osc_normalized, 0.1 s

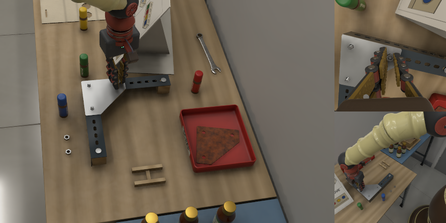R 432 548 69, 0 0 -100, 76 65 0, 12. Camera 634 -288 1079, -4 60 -80, 97 20 11

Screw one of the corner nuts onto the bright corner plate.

[0.000, 0.000, 0.000, -0.001, 0.010, -0.315, 1.00]
